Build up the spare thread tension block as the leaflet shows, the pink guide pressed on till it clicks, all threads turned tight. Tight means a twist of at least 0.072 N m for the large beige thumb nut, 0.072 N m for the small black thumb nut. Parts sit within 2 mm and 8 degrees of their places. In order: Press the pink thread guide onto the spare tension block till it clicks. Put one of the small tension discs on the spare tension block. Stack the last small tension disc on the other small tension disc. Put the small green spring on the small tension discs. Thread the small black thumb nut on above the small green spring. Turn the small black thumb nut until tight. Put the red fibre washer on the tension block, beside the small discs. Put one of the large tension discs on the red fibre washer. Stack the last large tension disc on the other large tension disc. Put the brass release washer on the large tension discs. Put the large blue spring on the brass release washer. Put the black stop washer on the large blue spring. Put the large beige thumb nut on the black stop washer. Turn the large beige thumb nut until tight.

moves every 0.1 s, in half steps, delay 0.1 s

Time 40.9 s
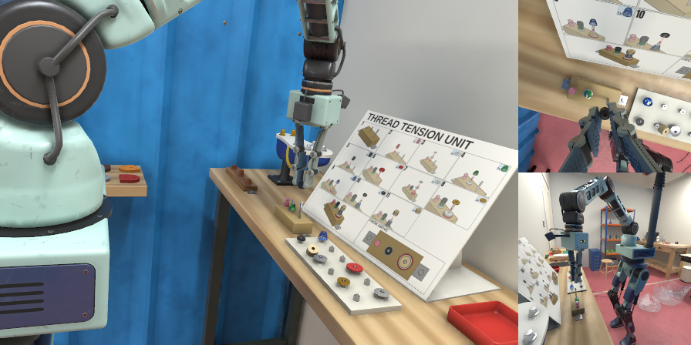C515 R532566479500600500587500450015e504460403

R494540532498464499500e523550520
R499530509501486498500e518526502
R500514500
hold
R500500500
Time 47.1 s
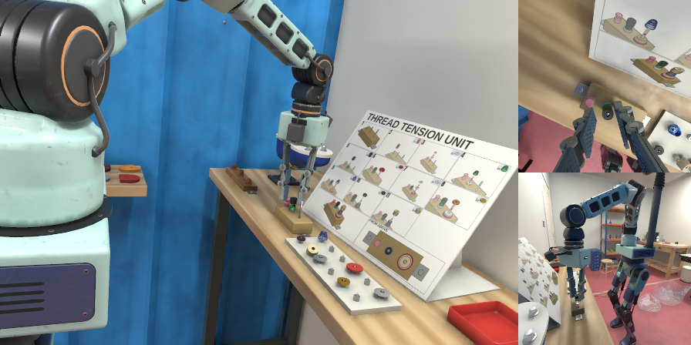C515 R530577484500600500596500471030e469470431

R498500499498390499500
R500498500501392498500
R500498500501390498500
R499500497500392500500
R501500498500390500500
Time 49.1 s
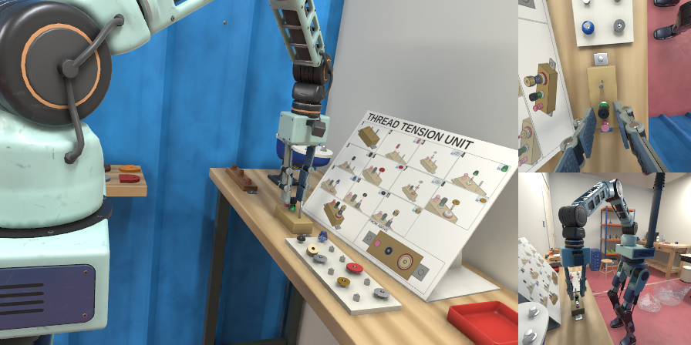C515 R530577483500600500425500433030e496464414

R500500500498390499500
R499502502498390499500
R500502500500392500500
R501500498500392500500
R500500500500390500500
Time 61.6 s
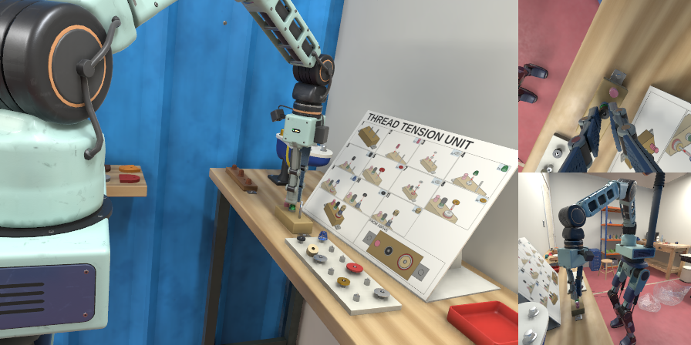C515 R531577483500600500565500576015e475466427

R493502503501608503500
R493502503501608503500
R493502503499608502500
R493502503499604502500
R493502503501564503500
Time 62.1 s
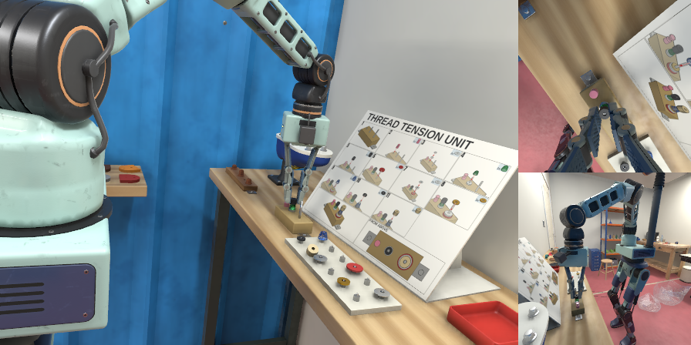C515 R531577483501600500599499483015e469470431

hold
hold
hold
R493502503500498500515
hold
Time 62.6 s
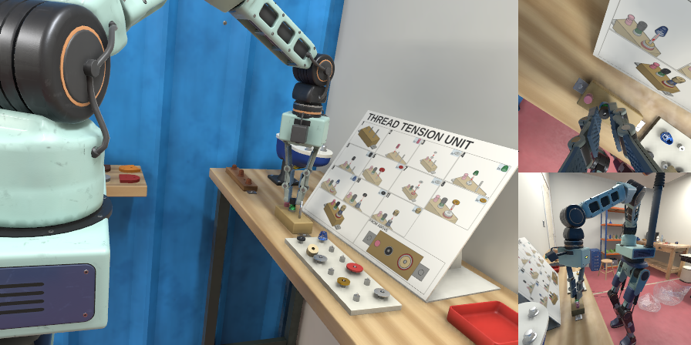C515 R531577483501600500594499465016e469470431

hold
hold
R501502498499500502500
hold
R501500498500476500500
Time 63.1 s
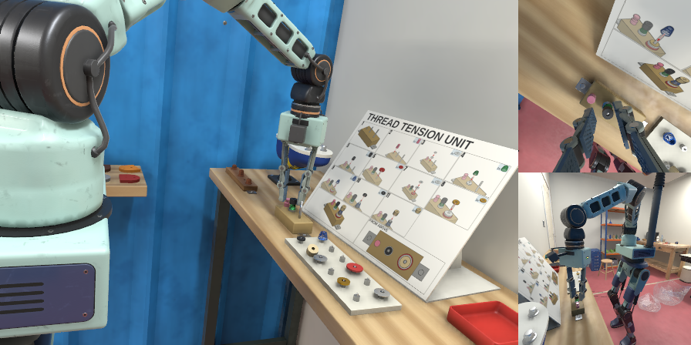C515 R530577483500600500594500465030e469470431

R501500498501430498500
R501500498500400500500
R502500501500392500500
R502498501501392498500e517490489
R500498500501390498500
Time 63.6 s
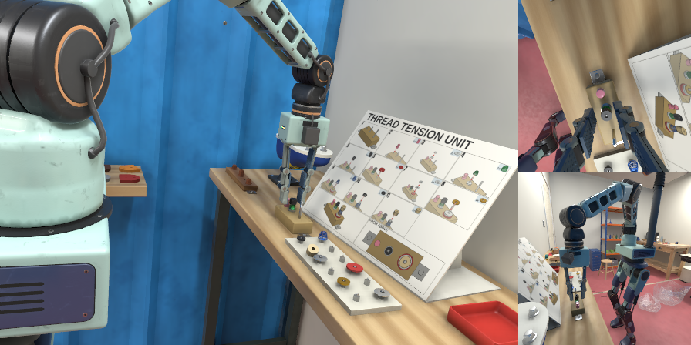C515 R530577483500600500587500549030e474467428

R498500499499390497500
R501500498498392499500
R500500500500390500500
R502498501500390500500
R501498498501392498500
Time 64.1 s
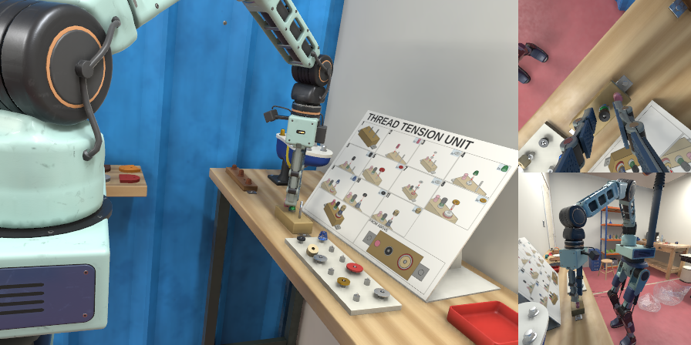C515 R530577483500600500501500600030e480465424

R500500500501390498500
R500500500498392499500
R502500501498392499500
R500500500498390499500
R500500500500390500500
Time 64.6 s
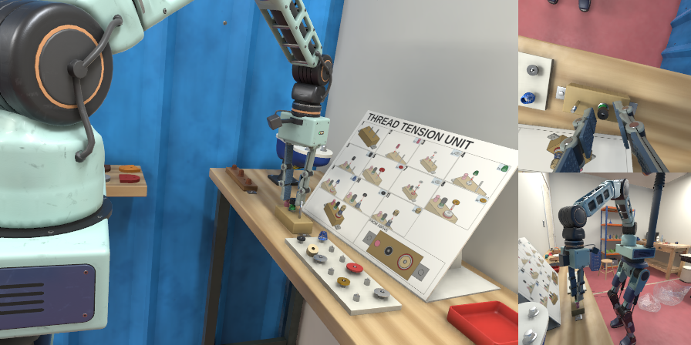C515 R530577483500600500414500551030e487463420

R500500500500390500500
R501500498501390498500
R501500498501392498500
R500500500498390499500
R500500500498392499500
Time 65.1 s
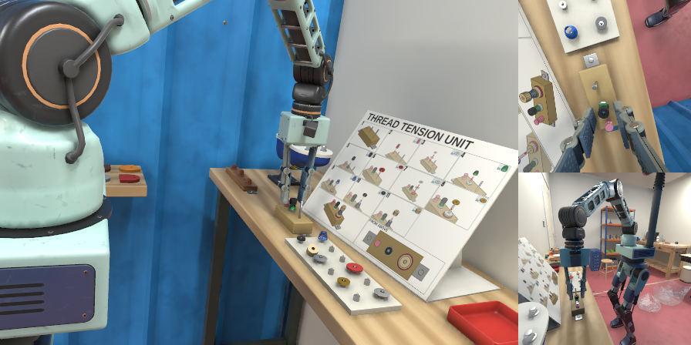C515 R530577483500600500413500451030e494464415

R500500500498390499500e519504489
R501500498500390500500
R500502500500390500500
R501502498500392500500
R500500500499392497500
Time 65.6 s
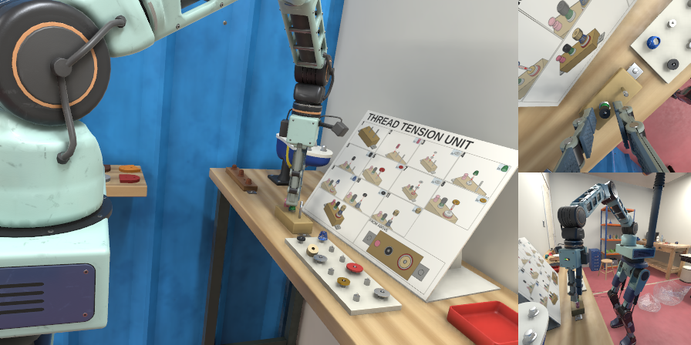C515 R530577483500600500510500400030e501466411

R500500500499392497500
R500500500500390500500
R501500498500390500500
R501500498498392499500
R498502499498414499500
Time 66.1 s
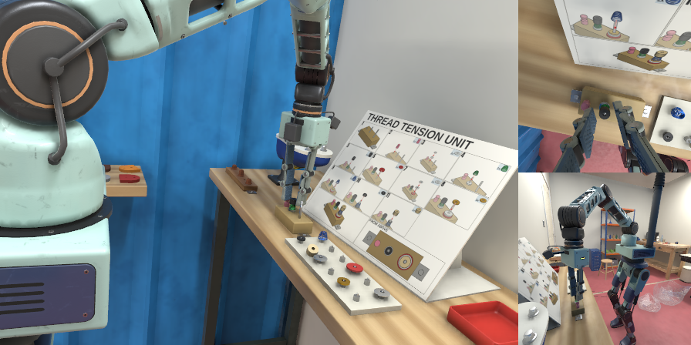C515 R530577483500600500586500449030e507469407

R500502500500458500500
hold
hold
hold
R502500501500502500479
hold
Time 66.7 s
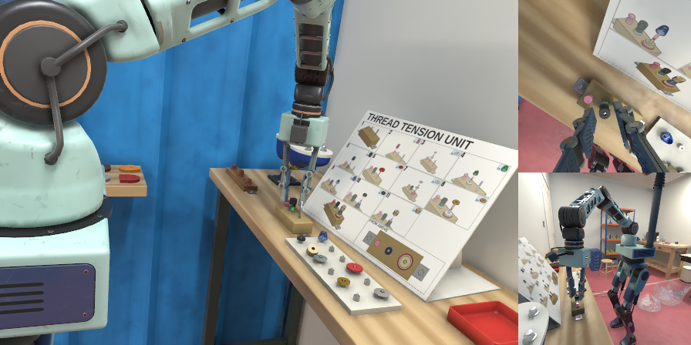C515 R530578483500600500594500465030e508469406

R500500500500500500500
hold
hold
hold
R500498500500524500500
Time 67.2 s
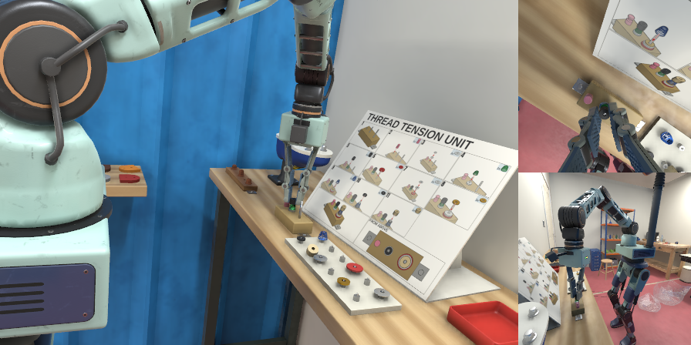C515 R530578483500600500594500465015e508469406

R500500500500568500500
R500500500502596501500
R499498502502604501500
R499498502500606500500
R499498502499604502500
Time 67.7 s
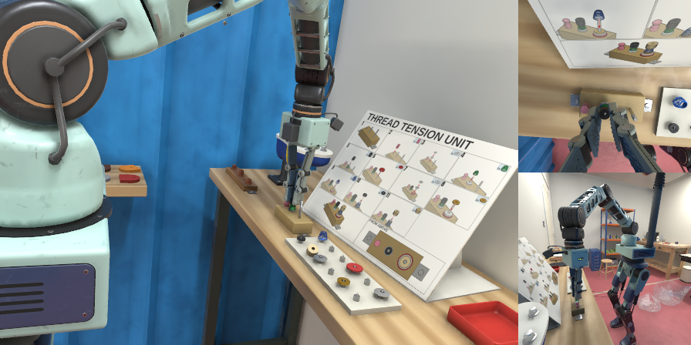C515 R530578483500600500546500411015e504467409

R499498502502606501500
R497498501502606501500
R497498501500608500500
R497498501500608500500e470492521
R497498501502606501500
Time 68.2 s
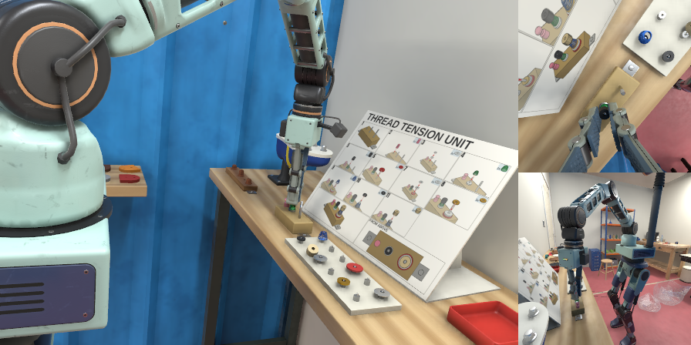C515 R530578483500600500448500415015e497464413

R497498501502606501500
R496498502501606503500
R496498502499604502500
R496498502499606502500
R496500502502606501500
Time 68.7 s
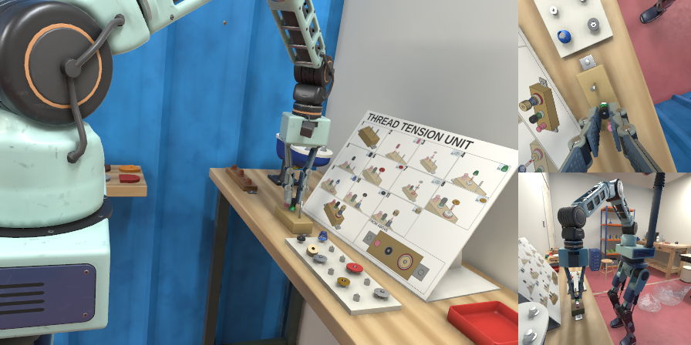C515 R530578483500600500400500499015e490464418

R496500499502606501500
R496500499499608502500
R494500501499608502500e468504520
R494500501501606503500
R493500500501606503500
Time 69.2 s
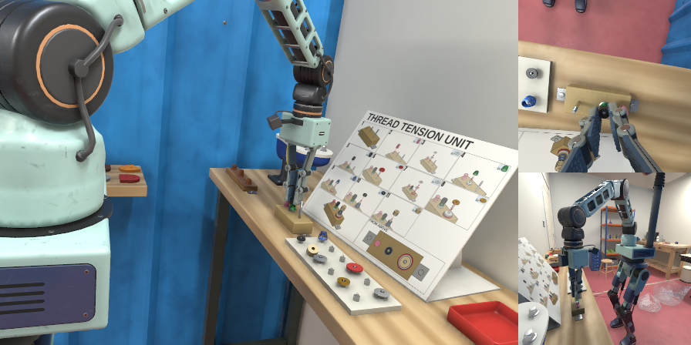C515 R531578483500600500447500585014e483464422

R492500502501606503500
R492500502501606503500
R492500502501606503500
R492500505501606503500
R492500505501606503500
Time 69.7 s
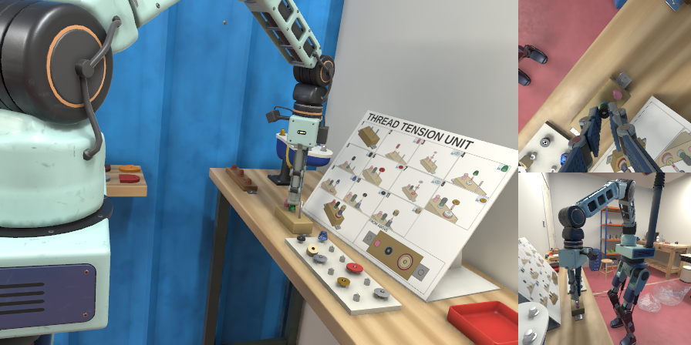C515 R531578483500600500544500590014e477466426

R492500505501604503500
R492500505502606501500e468514520
R492500505502606501500e469514518
R491500506501608503500
R494500506501582503500
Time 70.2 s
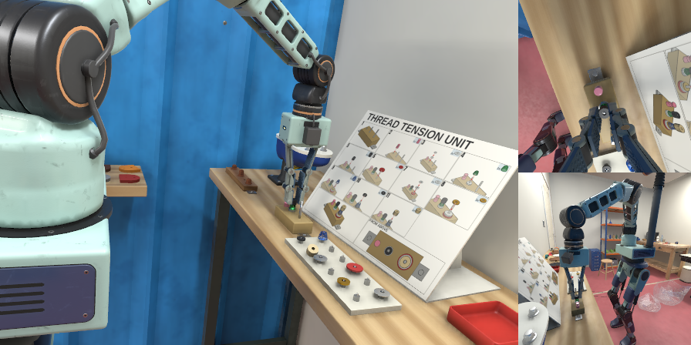C515 R531577482500600500600500510014e471469430

R494500506500538500500
R494500506500510500500
hold
hold
R494502506502524501500
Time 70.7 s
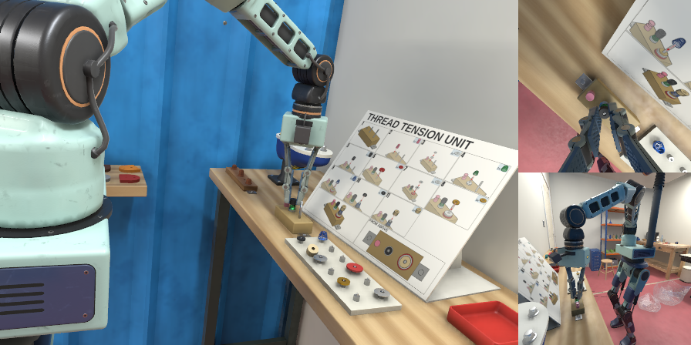C515 R531577483501600499598499482015e469470431

R494502506502544501500
R495502504502532501500
R493502503501510503504
hold
hold
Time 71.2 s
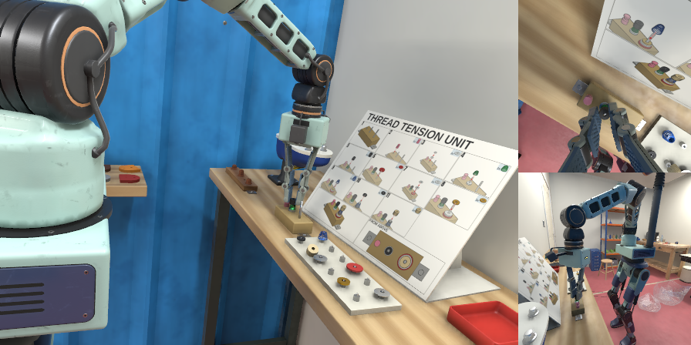C515 R531577483501600500592499461015e468471431

hold
hold
R493502503500500500522
hold
hold
hold
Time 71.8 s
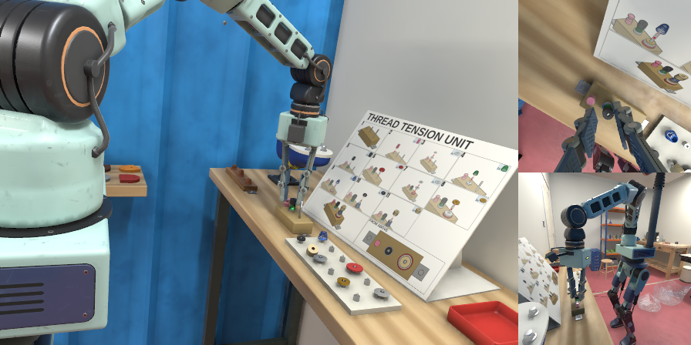C515 R530577484501600500592499461037e468471432

R501486496
R501458496502498501500
R510442478504500501500
R524446444508504498500
R536460416512506496500
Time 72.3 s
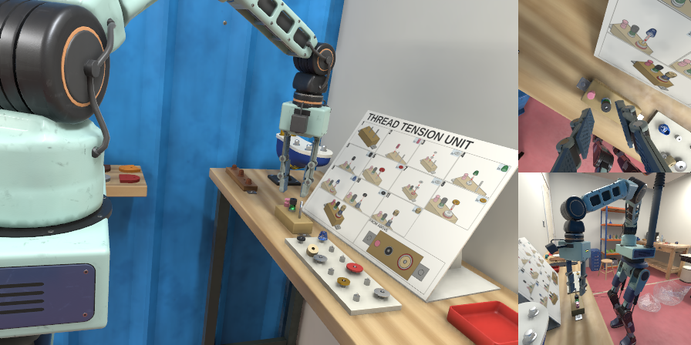C515 R533567478501600504592500460037e467461426

R541476405515508495500
R542488403512510496500
R542496403510510495500e513454454
R543500401512512493500e518460454
R541504400512512493500
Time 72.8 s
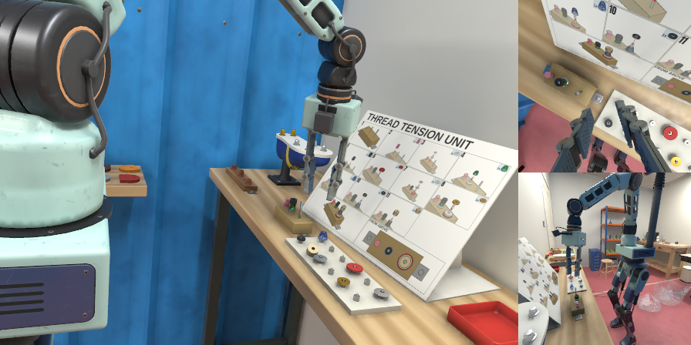C515 R543564453506599515588502453037e471445412

R542512403510512492500
R541522405510514492500
R538534417510512492500
R528550435508508491500
R518554457506504494500
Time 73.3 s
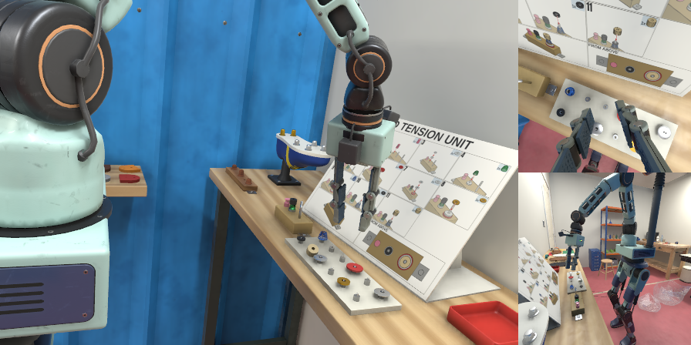C515 R553570428516596525582501443037e482440399

R509548479502502497500
R503532495
R498516499
R500502500
hold
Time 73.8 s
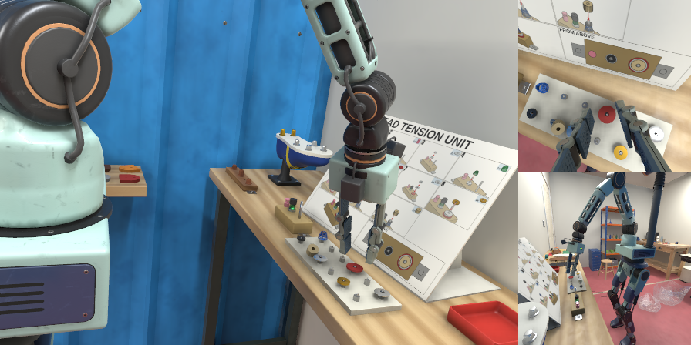C515 R554579424518595526582500442037e488442398

hold
hold
R500518500
R500536500
R502532501
